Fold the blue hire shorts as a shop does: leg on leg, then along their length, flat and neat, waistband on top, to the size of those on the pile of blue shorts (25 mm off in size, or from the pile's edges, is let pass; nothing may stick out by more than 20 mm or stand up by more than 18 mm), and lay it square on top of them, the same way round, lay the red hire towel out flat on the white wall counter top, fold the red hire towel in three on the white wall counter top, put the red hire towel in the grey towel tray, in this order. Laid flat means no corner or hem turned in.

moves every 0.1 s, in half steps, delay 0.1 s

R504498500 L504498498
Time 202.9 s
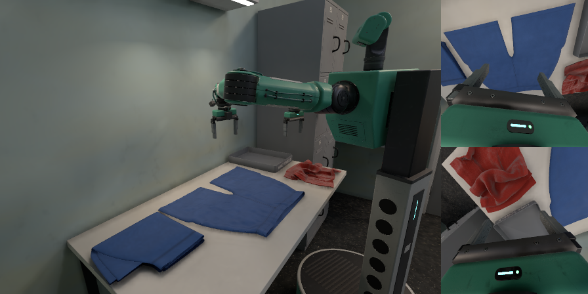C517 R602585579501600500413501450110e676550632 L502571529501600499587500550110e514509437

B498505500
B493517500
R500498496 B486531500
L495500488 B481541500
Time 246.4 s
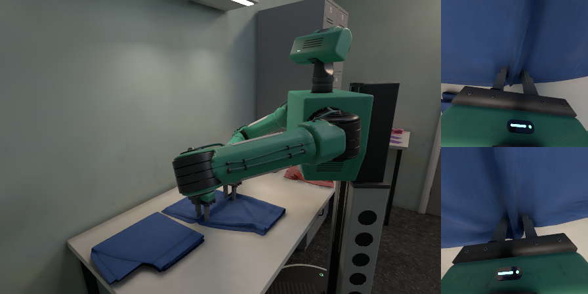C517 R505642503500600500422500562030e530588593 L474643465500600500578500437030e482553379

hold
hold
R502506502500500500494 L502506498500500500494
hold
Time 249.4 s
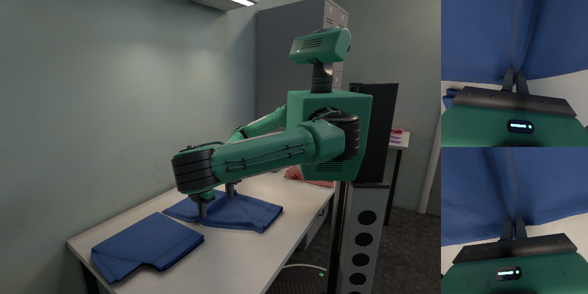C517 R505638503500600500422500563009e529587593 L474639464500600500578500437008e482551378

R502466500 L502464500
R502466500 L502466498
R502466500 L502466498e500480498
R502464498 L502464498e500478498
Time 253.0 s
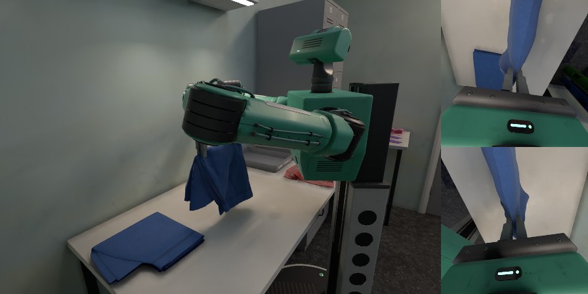C517 R509568488500600500422500563009e507530579 L479568449500600500578500437008e494516358

hold
hold
hold
hold
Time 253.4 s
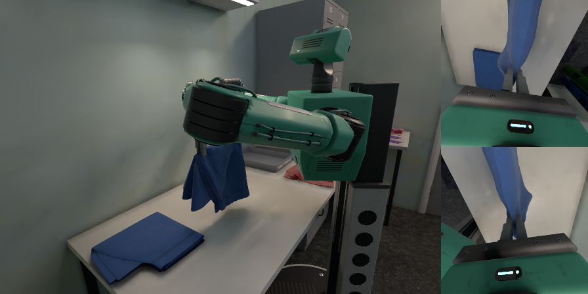C517 R509566486500600500422500563009e507529578 L478567448500600500578500437008e495515357

hold
R504498502 L504498502
hold
hold
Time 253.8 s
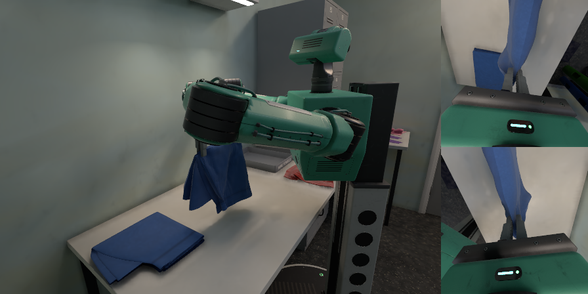C517 R510566487500600500422500563009e507529578 L479567448500600500578500437008e495515357

hold
hold
hold
hold
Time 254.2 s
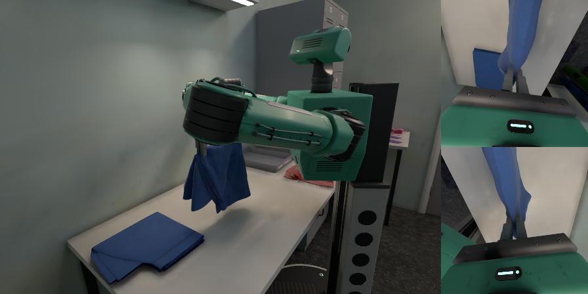C517 R510566487500600500422500563009e507529578 L479567448500600500578500437008e495515357

hold
hold
hold
hold
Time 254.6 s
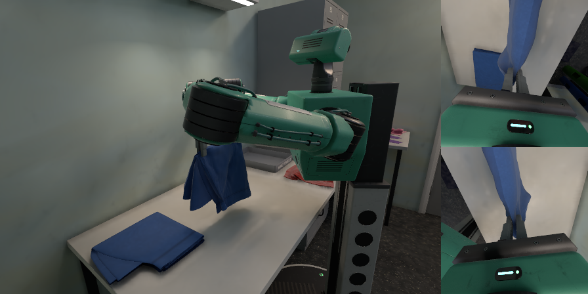C517 R510566487500600500422500563009e507529578 L479567448500600500578500437008e495515357

hold
hold
hold
hold
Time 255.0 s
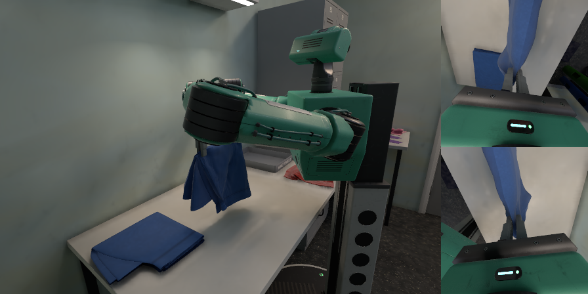C517 R510566487500600500422500563009e507529578 L479567448500600500578500437008e495515357

hold
hold
hold
hold
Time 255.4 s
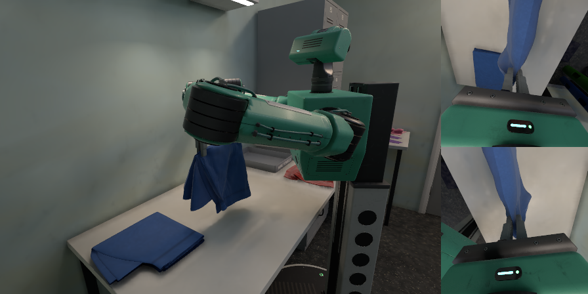C517 R510566487500600500422500563009e507529578 L479567448500600500578500437008e495515357

hold
hold
hold
hold
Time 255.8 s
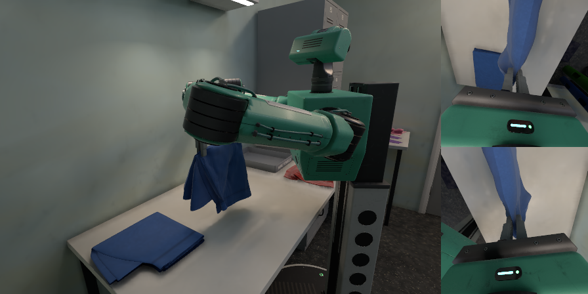C517 R510566487500600500422500563009e507529578 L479567448500600500578500437008e495515357

hold
hold
hold
hold
hold
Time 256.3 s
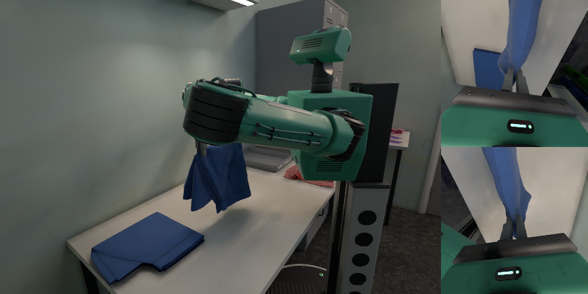C517 R510566487500600500422500563009e507529578 L479567448500600500578500437008e495515357

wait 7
R501498488 L499498488
R497498472 L495498472
R494498460 L494498460e519504468
R491496455 L493498454
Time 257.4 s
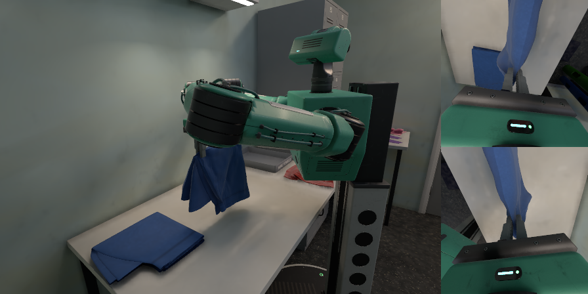C517 R509566483500600500422500563009e505529575 L478567445500600500578500437008e496516354

R491498453 L493498452
R491498451 L491498449
R491498447 L489498447
R488498445 L488498445
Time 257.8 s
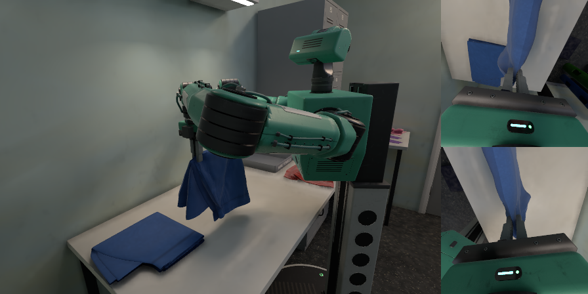C517 R506566472500600500422500563009e501528565 L475567434500600500578500437008e501518346

R488498445500500500500 L488498445e530508463
R488498445 L488498445
R489498447 L489496447
R489498449 L489498447
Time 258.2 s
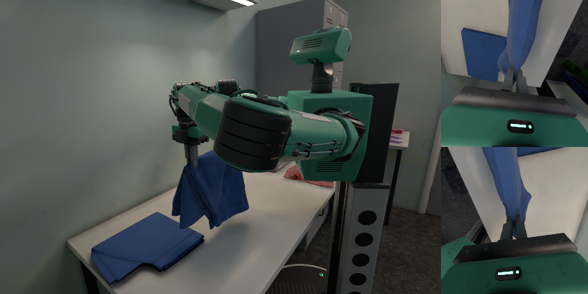C517 R503567460500600501422500563009e497527552 L472568421500600500578500437008e508521337

R487498451 L487498451
R487500455 L487498455
R488500459 L488498457
R488498459 L488498459
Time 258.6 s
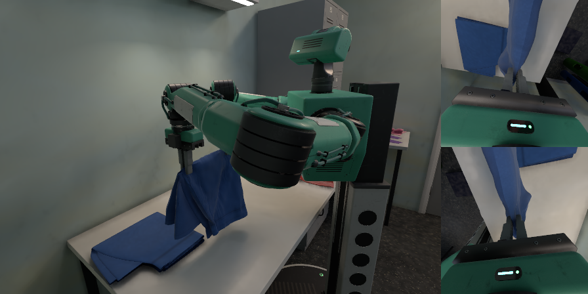C517 R500567449500600501422500563009e496526542 L469568410500600500578500437008e514524331

R488498457 L486498459
R488500457 L486500457e520504484
R485502455 L483500455
R483502455 L483500455
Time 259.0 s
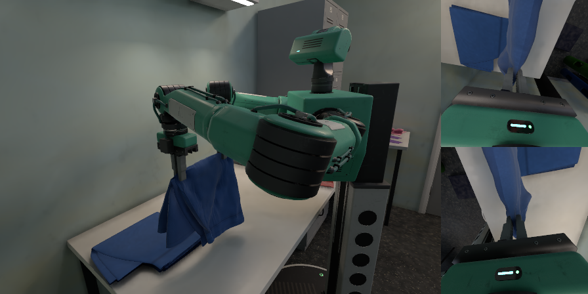C517 R496568438500600501422500563009e495526530 L465568399500600500578500437008e521526326

R484502457 L485502455
R486502457 L485502455
R486502457 L484502457
R486502459 L486502459
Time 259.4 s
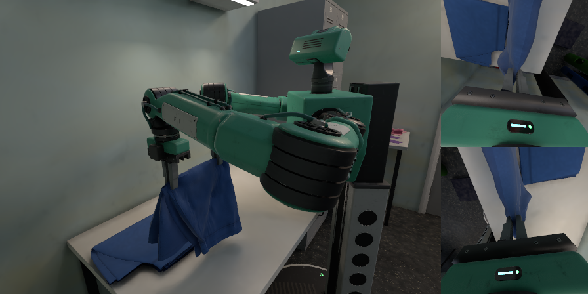C517 R493568429500600501422500563009e496526523 L462569390500600500578500437008e524528323

R486504463 L486502463
R486504465 L486502465
R489504469 L487504469
R489506473 L489506471
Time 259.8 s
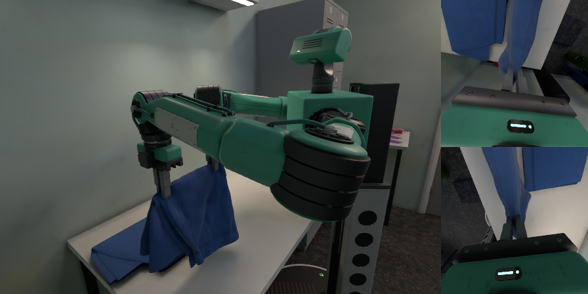C517 R489570420500600500422500563009e497526514 L458571382500600500578500437008e527530321

R492506477 L491506475
R492506481 L492504479e506496497
R495506486 L495504486e502494500
R497506490 L497506492e500500500
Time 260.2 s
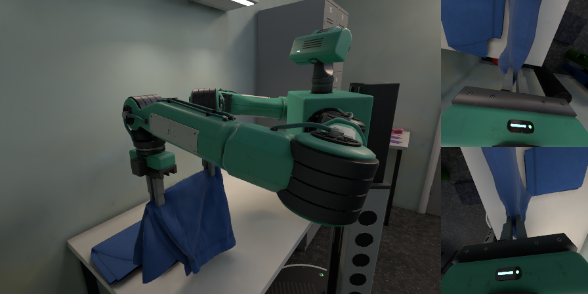C517 R487572415500600500422500563009e498527508 L456573376500600500578500437008e529531320

R498510496 L498510496e498506500
R496514500 L496512500
R494518505 L492516505
R491520507 L491520507
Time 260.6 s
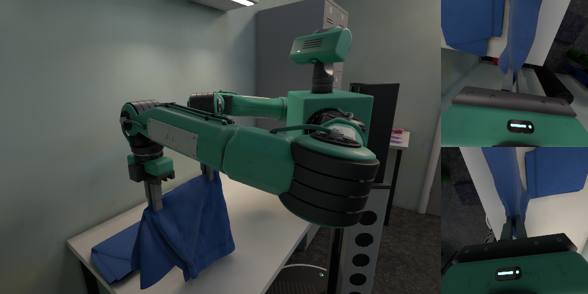C517 R486575414500600500422500563009e498528506 L455576375500600500578500437008e529531320

R489522509 L489522509
R489522511 L489522511
R489522513 L487522511
R489522513 L487520511
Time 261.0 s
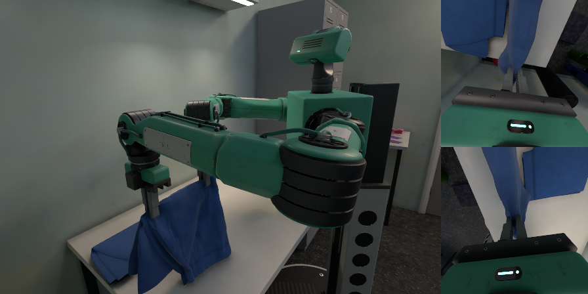C517 R483580415500600500422500563009e497531508 L452581377500600500578500437008e526532321

R487520513 L487518513
R488516515 L488518515
R486516516 L488516515
R486516518 L486514516
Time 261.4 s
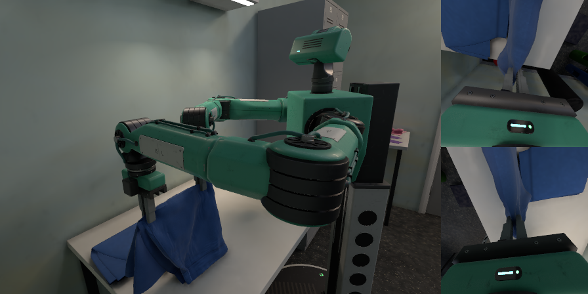C517 R479585418500600500422500563009e496534510 L448586379500600500578500437008e523533323

R484516518 L484514518
R484514518 L482514518
R482512520 L482512518
R482512520 L482510518
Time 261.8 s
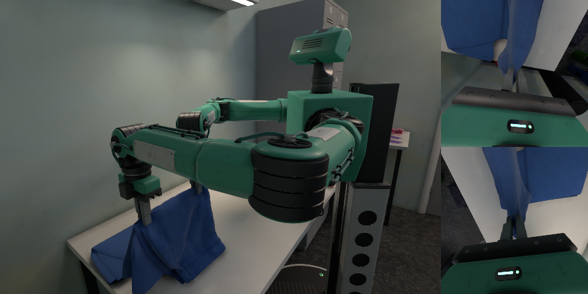C517 R475589421500600500422500563009e496536512 L444590383500600500578500437008e519534326

R482512520 L482510520
R480512520 L480510520
R478510522 L478510520e474494523
R478510522 L478508522
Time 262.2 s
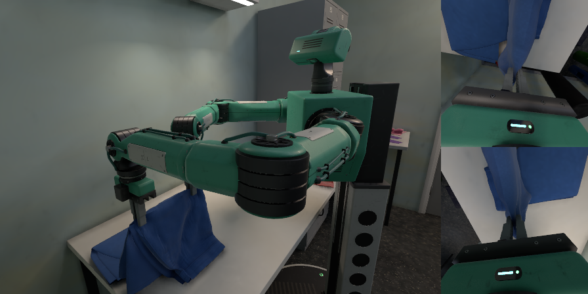C517 R470592425500600500422500563009e495538515 L439593387500600500578500437008e514534329

R478508522 L478506524
R478508524 L478508522
R476508525 L476508523
R476510525 L474508523
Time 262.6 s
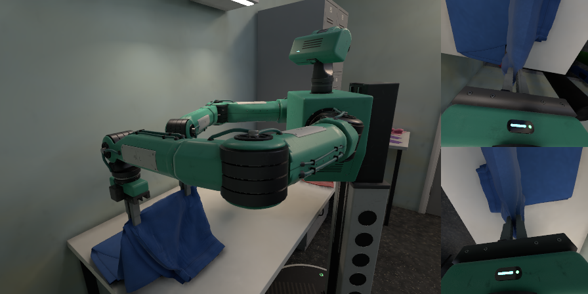C517 R465594430500600500422500563009e495539518 L434595391500600500578500437008e509534334

R478510524 L476510525
R478510524 L476510523
R476510523 L476510523
R476512523 L476510523
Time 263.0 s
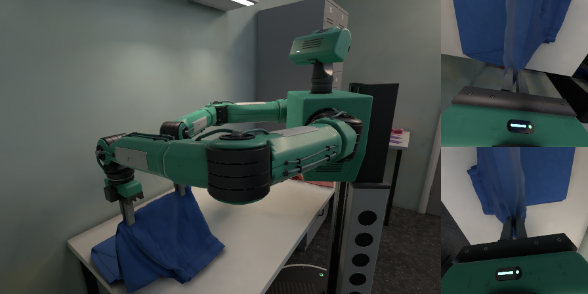C517 R459597434500600500422500563009e494541521 L428598396500600500578500437008e503535339

R476514525 L476514523
R476516525 L476516525
R474518525 L476516525
R476518525 L476516525
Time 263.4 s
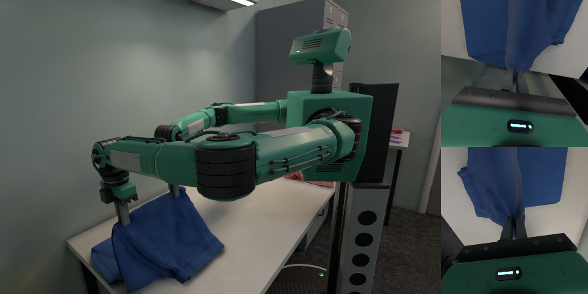C517 R452601439500600500422500563009e494543524 L422602401500600500578500437008e497537347

R480516522 L480516520
R486512518 L486512516
L493504509e486500520
R500498504
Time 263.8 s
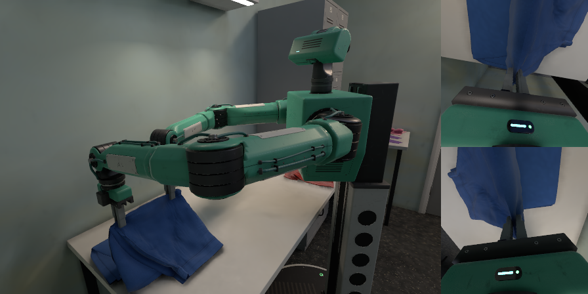C517 R449604443500600500422500563009e494545525 L418605404500600500578500437008e494538351

hold
hold
hold
hold
L502496502
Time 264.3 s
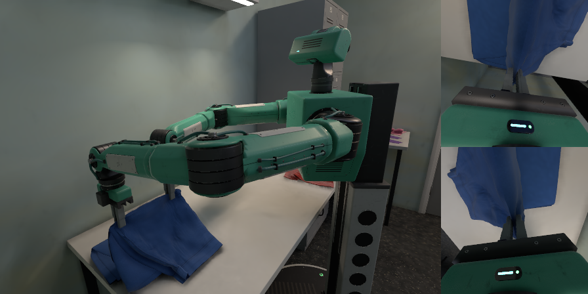C517 R449604443500600500422500563009e494545525 L418605404500600500578500437008e494538351

L502494502
hold
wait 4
R497504508 L495504507
R489510513 L487510513
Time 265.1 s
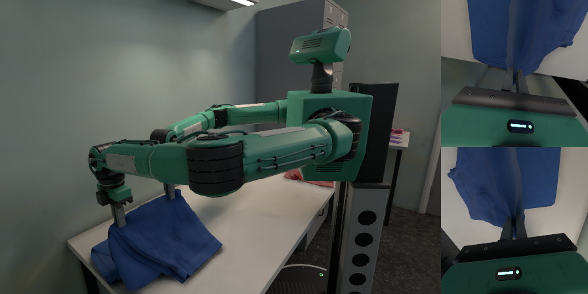C517 R449604443500600500422500563009e494545525 L418605404500600500578500437008e494538351

R482516520 L482516520
R480520522 L480518520
R478522522 L478520520
R478522522 L478520522
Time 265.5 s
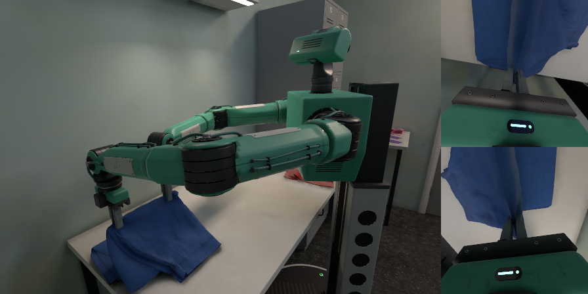C517 R445608446500600500422500563009e494547526 L414609407500600500578500437008e491540356

R478520522 L478522522
R480520522 L478520520
R480520520 L480518520
R482520520 L482518520
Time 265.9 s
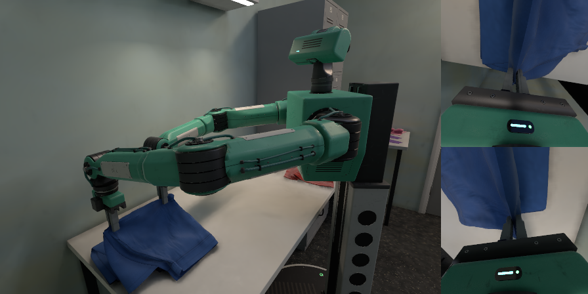C517 R439613450500600500422500563009e494549526 L408614411500600500578500437008e487543363

R484520520 L482520518
R484520520 L482518518
R482520520 L484518518
R484518518 L486518518
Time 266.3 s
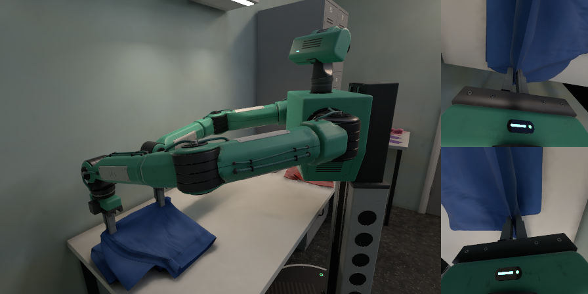C517 R435618454500600500422500563009e494552526 L404619415500600500578500437008e484546370

R486516516 L486516516
R488514515 L485514514e486512542
R489514515 L487514513e490508539
R489512515 L489512513
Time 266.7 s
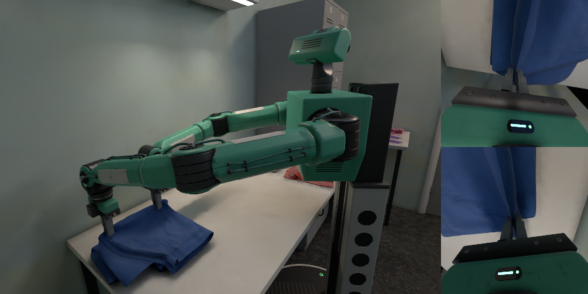C517 R431622457500600500422500562009e495555525 L400623418500600500578500437008e482549377

R491512513 L491512511
R491512513 L491510509
R493510511 L493506509
R495506509 L497504506
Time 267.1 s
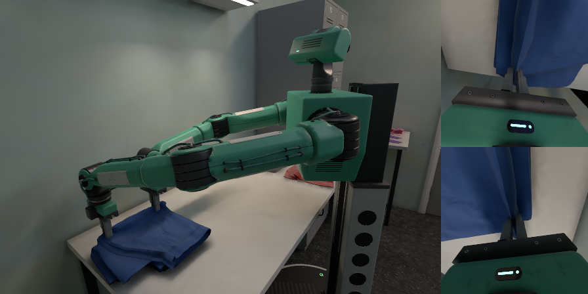C517 R428625459500600500422500563009e495556524 L397626420500600500578500437008e480551382

L498502504
R502498504
hold
L504496502
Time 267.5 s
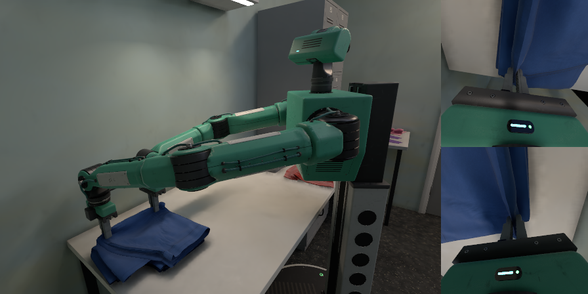C517 R427627460500600500422500563009e495557524 L396627421500600500578500437008e480552384

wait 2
R500496502 L498498502
R496498502 L494498501
R492498503 L492498501
R492500503 L492498501
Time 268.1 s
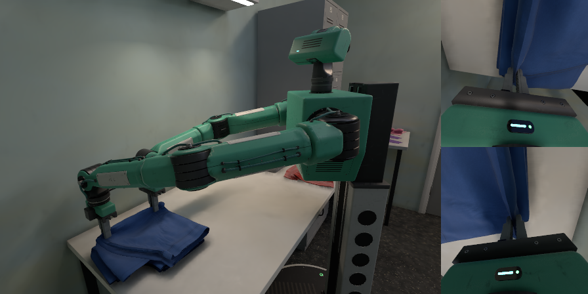C517 R426626460500600500422500563009e495557523 L395628421500600500578500437008e480552386

R492500503 L492498501
R492502505 L492500503
R492500505 L492500503
R494500505 L494500505
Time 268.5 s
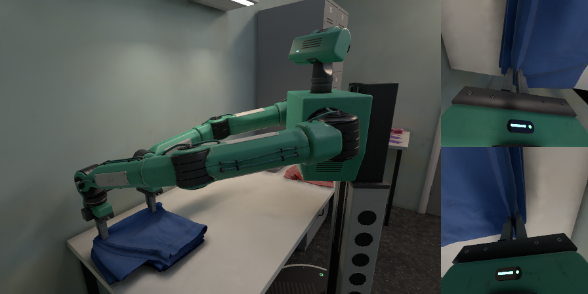C517 R424627460500600500422500563009e495557520 L393628421500600500578500437008e479553390

R496502504502500500500 L496500504
R499504506 L498500504
R501504506 L499502506
R499504508 L499504506
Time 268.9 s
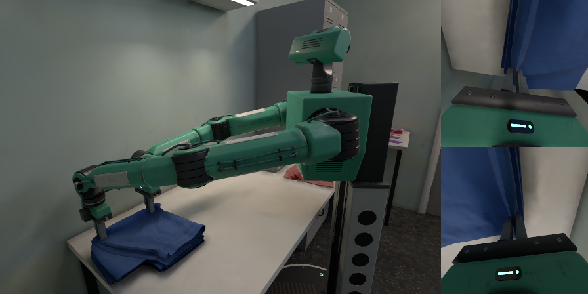C517 R422628460500600500422500563009e496558517 L391629422500600500578500437008e479554394

R499504508 L498504504
R501504506 L500502504
R501504506 L502502504
L502502502
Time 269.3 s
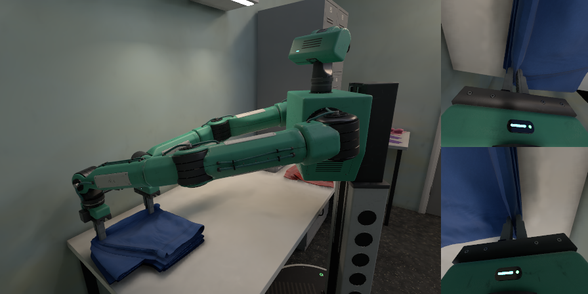C517 R421629461500600500422500563009e496559516 L390630423500600500578500437008e478556398

R502500504
hold
hold
hold
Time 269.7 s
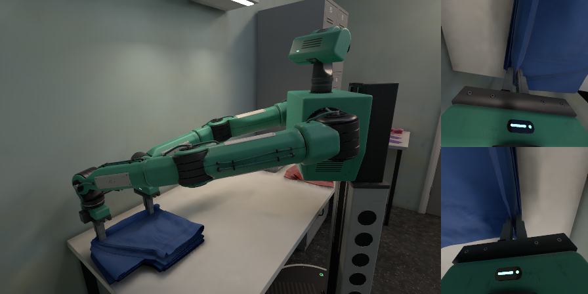C517 R421630461500600500422500562009e496559515 L390631423500600500578500437008e478556399

R503498506500500502510 L502496502502500502507
R499498508502500504515 L500496504502500502515
R497498508 L499498506502500504500
R497498506502500504508 L499496510502500504508
R495496509505500506500 L497496508503500506500
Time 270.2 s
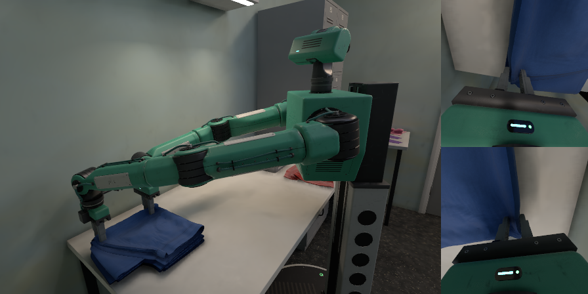C517 R420630462499600501422498563024e496559515 L389631424499600501578502437023e478556399

R495496509505500506508 L497496510505500506508
R497498508503500506500 L499496508504500504500
R497498508502500504506 L499496506502500504506
R497498510502500504500 L499496508502500504500
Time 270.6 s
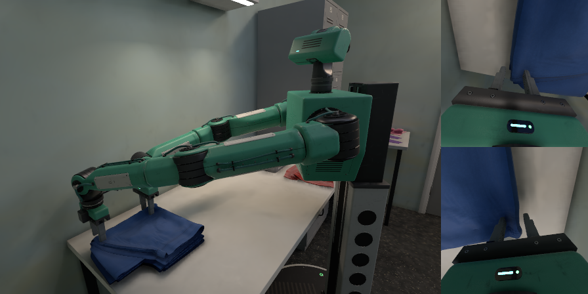C517 R418630464495600504422493562040e496558515 L387631425496600504578506438039e478557400

R501498506 L500496504502500504500
L504498502
hold
L506496501
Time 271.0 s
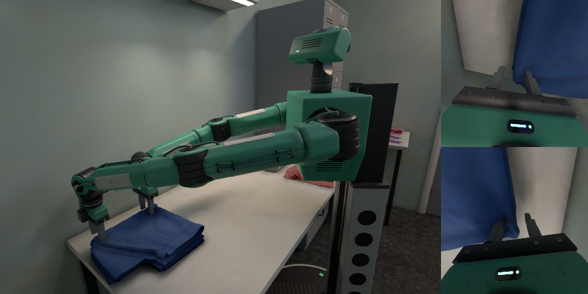C517 R417630465493600505422492562046e496558515 L386631426494600505578508438045e478557400

hold
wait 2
R504496504 L508496501
L512496501
hold
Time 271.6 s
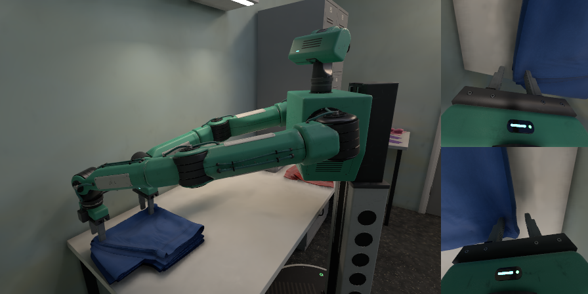C517 R417630465493600505422492562046e496558516 L386631426494600505578508438045e478557400

R506496501
hold
hold
R506490501500500500493 L510486499500500500497
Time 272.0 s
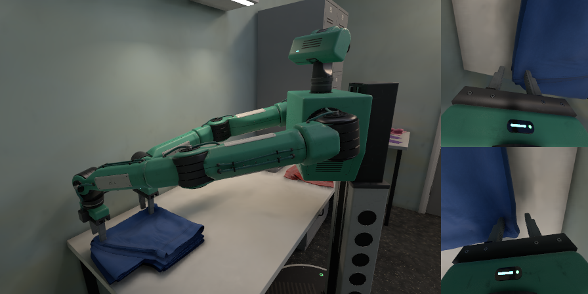C517 R417630465493600505422492562046e496558516 L386631426494600505578508438045e479557398

R508480501500500500487 L514476497498500498495
R510474503 L517468492
R511472505498500498494 L521468494498500496500
R511474505 L525468491498500496500
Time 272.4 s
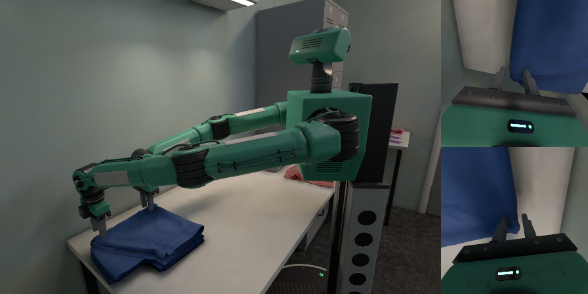C517 R418626465494600505422492562027e495556518 L388626425495600504578507438040e479554394

R510476503498500498494 L525470493498500496495e502480480
R512482503498500498500 L527476489
R513486505498500498497 L529482489498500498500
R515492507498500498500 L533490489498500498500
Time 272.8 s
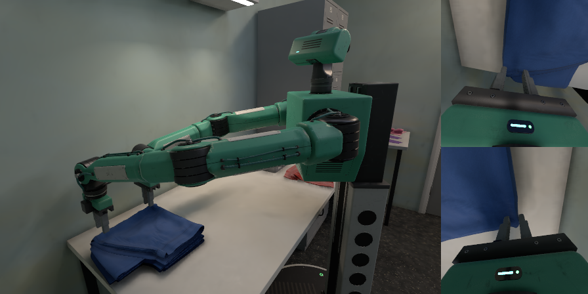C517 R420622465495600504422494562018e495554522 L393621423497600503578504438035e480549386

R515496507 L539496488498500498495
R517500508498500498500 L545498485
R517500508498500498495 L553498487500500498500
R515502507 L559498484e519490448
